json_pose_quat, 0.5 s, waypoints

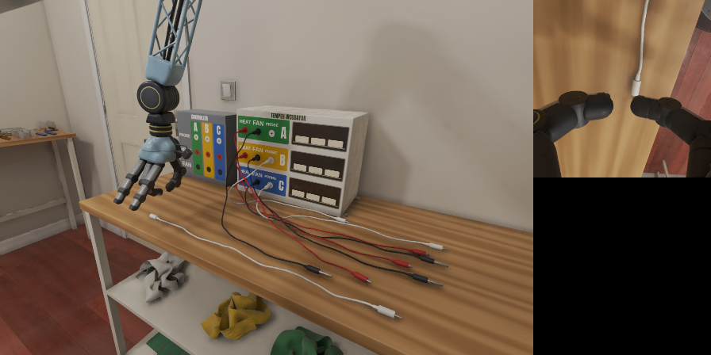R 506 318 909, -1 7 -100, -100 -8 1, 17, tips 0 -21 158, 30 125 157, 0 19 160, -30 125 156. Camera 39 -326 1222, 81 49 -33, 53 -85 3
{"arm": {"position": [0.506, 0.318, 0.909], "rotation": [0.021, -0.733, 0.679, 0.027], "gripper": 0.017, "thumb": [0.000, -0.021, 0.158], "index": [0.030, 0.125, 0.157], "middle": [0.000, 0.019, 0.160], "ring": [-0.030, 0.125, 0.156]}}

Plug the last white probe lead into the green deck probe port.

{"arm": {"position": [0.479, 0.336, 0.879], "rotation": [0.022, -0.736, 0.676, 0.025], "index": [0.030, 0.124, 0.156], "middle": [0.000, 0.018, 0.160]}}
